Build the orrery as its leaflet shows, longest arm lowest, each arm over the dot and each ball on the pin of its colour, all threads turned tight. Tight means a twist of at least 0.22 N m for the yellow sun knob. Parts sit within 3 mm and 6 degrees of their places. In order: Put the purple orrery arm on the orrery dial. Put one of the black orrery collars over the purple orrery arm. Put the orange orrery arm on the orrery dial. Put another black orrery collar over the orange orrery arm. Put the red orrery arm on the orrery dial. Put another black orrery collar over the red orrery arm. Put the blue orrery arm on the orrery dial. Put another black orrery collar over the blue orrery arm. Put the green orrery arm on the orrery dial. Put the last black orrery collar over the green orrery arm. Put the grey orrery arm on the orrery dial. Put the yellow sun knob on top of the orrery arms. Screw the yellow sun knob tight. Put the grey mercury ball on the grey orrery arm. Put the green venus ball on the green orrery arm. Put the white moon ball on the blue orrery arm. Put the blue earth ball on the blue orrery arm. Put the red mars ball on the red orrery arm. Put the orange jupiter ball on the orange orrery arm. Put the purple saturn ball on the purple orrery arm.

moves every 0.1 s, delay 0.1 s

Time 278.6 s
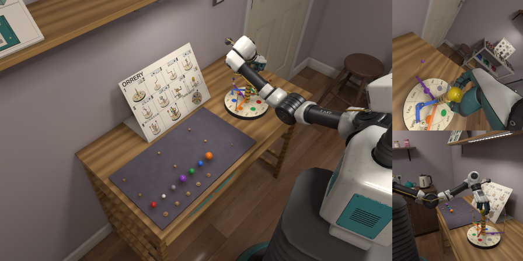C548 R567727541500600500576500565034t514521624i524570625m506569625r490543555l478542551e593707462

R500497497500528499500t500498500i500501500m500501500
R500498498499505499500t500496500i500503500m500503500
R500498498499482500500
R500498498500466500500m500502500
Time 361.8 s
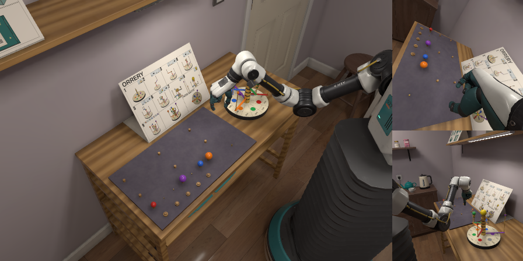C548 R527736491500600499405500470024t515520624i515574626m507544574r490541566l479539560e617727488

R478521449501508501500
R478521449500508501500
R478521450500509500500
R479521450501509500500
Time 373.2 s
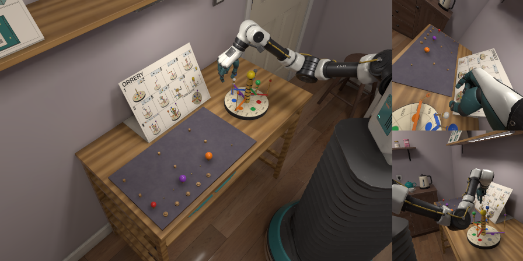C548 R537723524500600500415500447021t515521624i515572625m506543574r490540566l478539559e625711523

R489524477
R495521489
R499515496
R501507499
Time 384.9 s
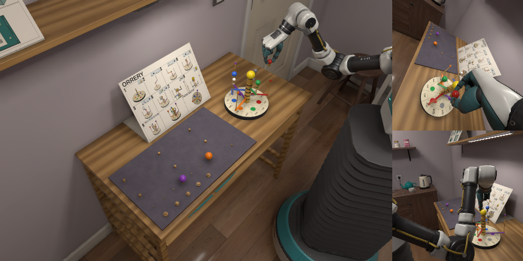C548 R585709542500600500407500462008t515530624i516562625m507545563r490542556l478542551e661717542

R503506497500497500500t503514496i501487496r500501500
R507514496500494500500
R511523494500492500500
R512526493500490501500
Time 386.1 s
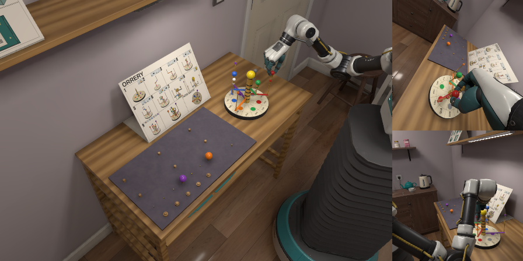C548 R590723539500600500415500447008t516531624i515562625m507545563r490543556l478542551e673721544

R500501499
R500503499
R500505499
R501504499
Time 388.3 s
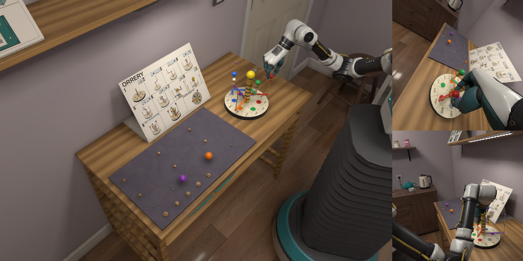C548 R590728539500600500415500447008t515530624i515562625m507545563r490543556l478542551e675723543

Rt500497500i499503500
Rt500497500i499504500
Ri500503500
Rm500500502r500499502l500499501
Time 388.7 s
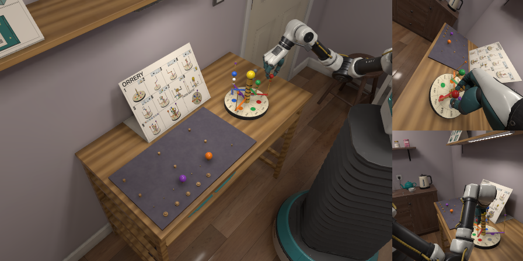C548 R590728539499600500415500447013t515527624i515566625m507545563r490543556l478542551e675723543

Ri500501500m500499505l500499504
Rt500499500i500501500m500500506r500498506l500499503
R501491498m500499504r500499504l501499505
R501481498m500498504
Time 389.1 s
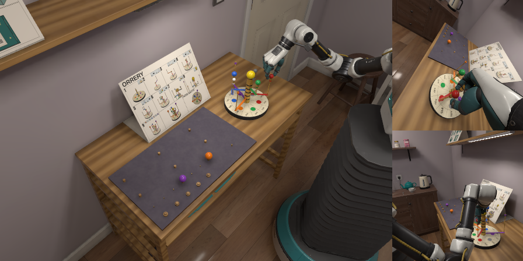C548 R590728539500600500415500447015t515526624i515568625m507544568r490541560l478540554e675723543

R499472497500501500500m500498504r500500502l500500503
R496470495500502500500t500495500i500505500r500500502l500500502
R489477487500505500500t500490500i500509500r500500502
R482489479500508500500m500501502r500500502
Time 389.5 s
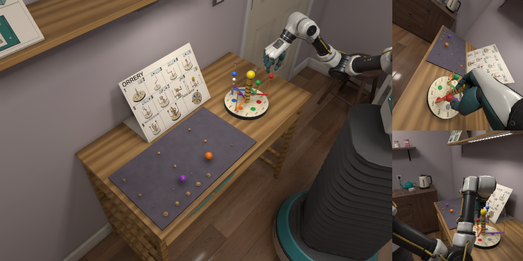C548 R589718538499600500414500449018t515524624i515570625m507542572r490541563l478540558e671720544

R473501471500512500500m499502502r500500502l501500501
R468507465501516500500
R467509463501517499500
R470508465501515499500r500499501l500499501
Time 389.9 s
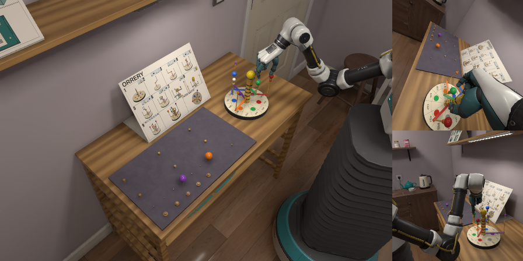C548 R578719527499600500406499466029t515516624i515577625m506544574r490541565l479540559e654727524

R477506473501512500500
R485504481501508500500
R492502490501505500500
hold
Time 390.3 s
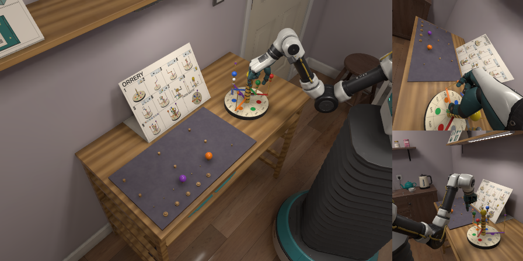C548 R569722517500600500402500480030t515516624i515577625m506544574r490540566l478539560e643728500

hold
hold
hold
B503504508
B508512524
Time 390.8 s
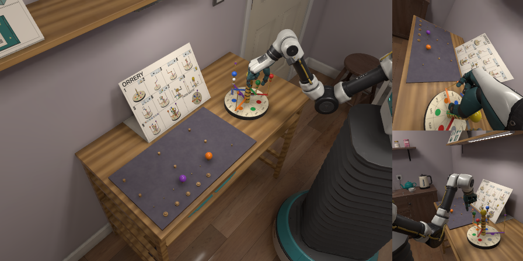C548 R569722517500600500402500481030t515516624i515577625m506544574r490540566l478539560e642728498

B513521541
B517527554
B519530558
B518529556
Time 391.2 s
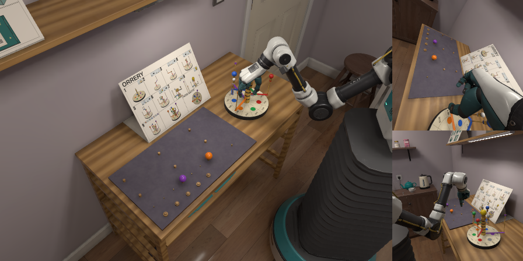C548 R555722496500600500405500470030t515516624i515577625m506544574r490540566l478539560e629728484

B515524547
B510515531
B504506513
hold
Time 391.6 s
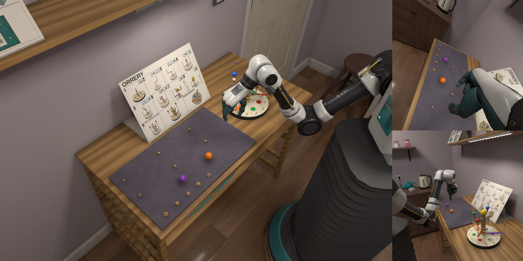C548 R539722466500600501410501457030t515516624i515577625m506544574r490540566l478539560e615728468

hold
hold
hold
hold
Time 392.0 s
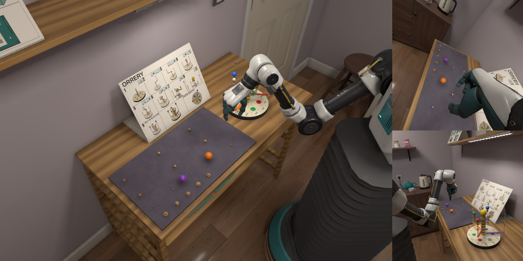C548 R540722468500600500410500457030t515516624i515577625m506544574r490540566l478539560e615728468

hold
hold
hold
hold
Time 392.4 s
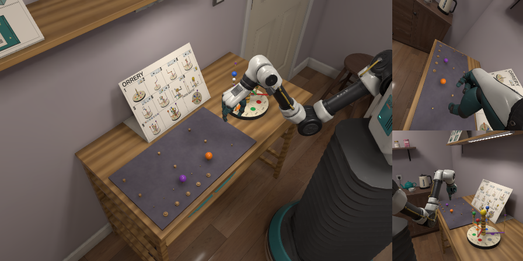C548 R539722467500600500410500457030t515516624i515577625m506544574r490540566l478539560e615728467

hold
R497504496500501500500
R492511494
R486519492500503500500
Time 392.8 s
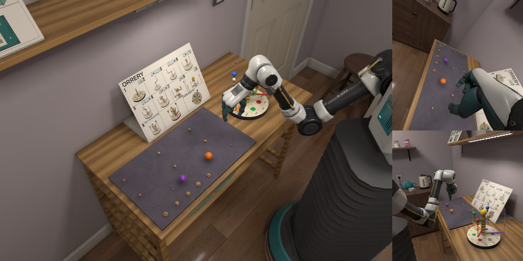C548 R539723467500600500410500457030t515516624i515577625m506544574r490540566l478539560e615728467

R481525490500504500500
R477532488500504500500
R474536486500505501500
R473538485500505501500
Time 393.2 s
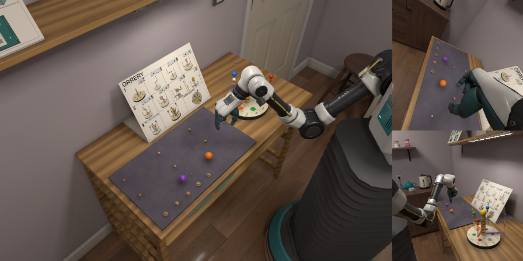C548 R531733463501600500408501462030t515516624i515577625m506544574r490540566l478539560e616729463

R473537486501505501500
R475533487501505501500
R480526489500504501500
R486519492500503501500
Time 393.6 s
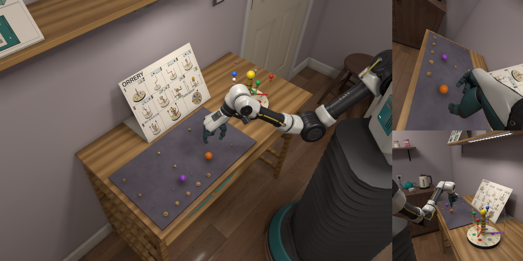C548 R520749458501600500405501468030t515516624i515577625m506544574r490540566l478539560e615727458

R491512495
R496505497
R499500498500501501500
hold
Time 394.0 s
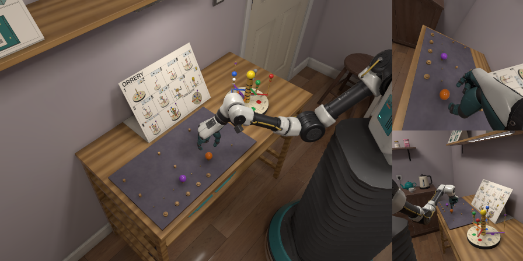C548 R516755456501600500404501470030t515516624i515577625m506544574r490540566l478539560e614726457

hold
hold
R502506495
R503513492
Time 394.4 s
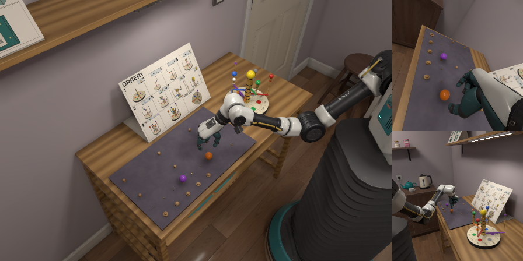C548 R516755456500600500404500471030t515516624i515577625m506544574r490540566l478539560e614726457

R504518491
R503517492
R502516494
R501512497
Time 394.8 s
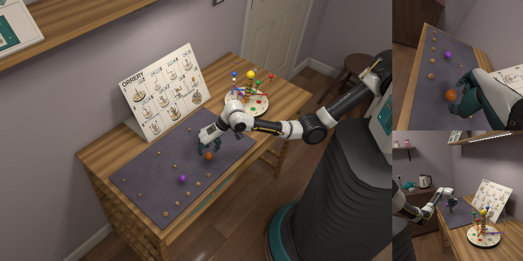C548 R516762453500600500404500471030t515516624i515577625m506544574r490540566l478539560e616728455

R501506499
hold
hold
Rt500505500i500495500
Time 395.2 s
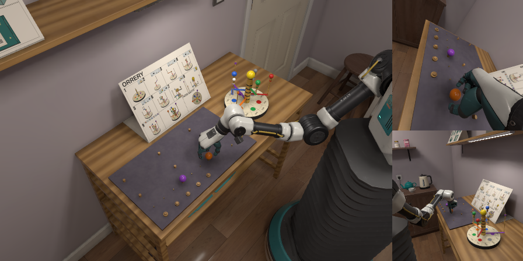C548 R516766452500600500404500471030t515516624i515577625m506544574r490540566l478539560e617728455

hold
Ri500495500
Rt500504500i499495500
Ri499495500
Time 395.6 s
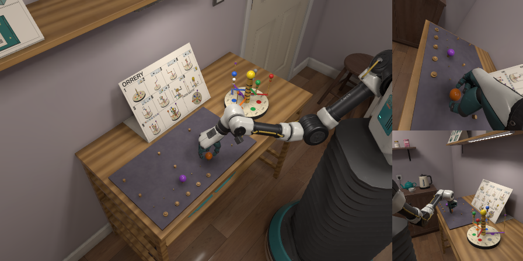C548 R517766452500600500404500471023t515521624i515572626m506544574r490540566l478539560e617728455

Rt500503500i500495500
Rt500503501i500494500
Rt500504500i500494500
Rt500501500i500497499
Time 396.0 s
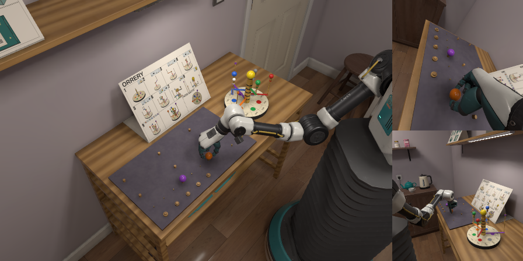C548 R517766452500600500404500471018t515523625i515568626m506544574r490540566l478539560e617728455

Rt500507498i501492497m500500499r500501498l501501498
Rt501512497i502487496m500500497r500500497l501500497
Rt501515496i502487496r500500497
Rt501515497i502487497m500500497r500500497l501500497
Rm500500497r500500497
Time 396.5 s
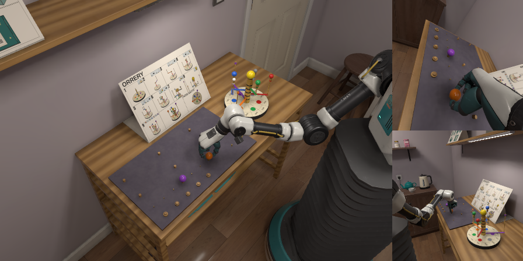C548 R516766452500600500404500471016t515524624i515566625m506544572r490540564l479539557e617728455

Rm500500497r500500497l501500498
Ri502486496m500500497r500500497l500500498
hold
Rm500500497r500501497l500500498
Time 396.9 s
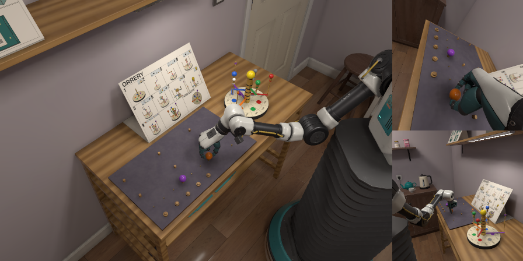C548 R517766452500600500404500471016t515524624i515566625m506544568r490540560l479539554e617728455

R501494499
R501486499m500500497l500501498
R502476502500499501500
R505468508500498500500t502514496m500501498r500501499
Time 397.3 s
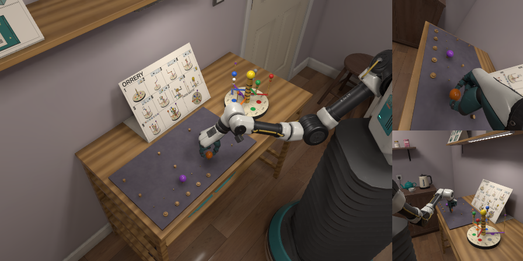C548 R517763452500600500404500471016t515524624i515566625m506544564r490541557l479540552e617728455

R511466518500496500500
R516467529500493500500l500501499
R521471538500491500500r499501499
R523471542500490500500
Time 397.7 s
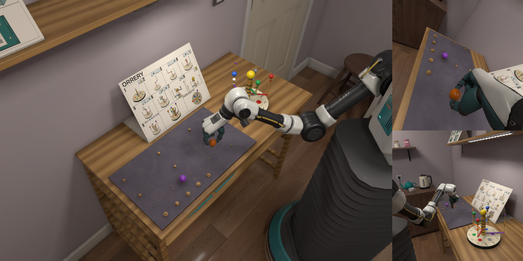C548 R521750461499600500407499464016t515524624i515566625m506545563r490541557l478541551e617729460

R524471543500490499500
R524470543500490499500
R524470543500490499500
R524471542500490500500
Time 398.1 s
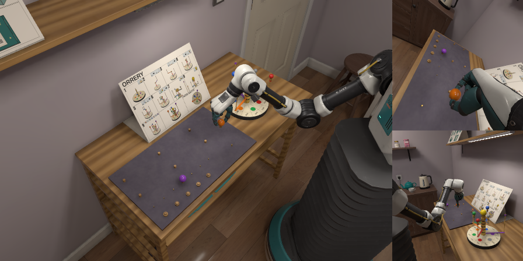C548 R530739479499600500412500452016t515524624i515566625m506545563r490542556l478541551e618730478

R524470543500489500500
R525470543500489499500
R525470544499490499500
R524471543499490499500
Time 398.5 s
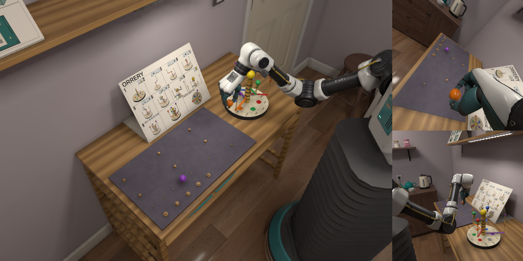C548 R540727497499600501420500439016t515524624i515566625m506545563r490542556l478541551e622725503

R523472540499491500500
R520475536500492500500
R516484528500493500500
R512495521500495500500
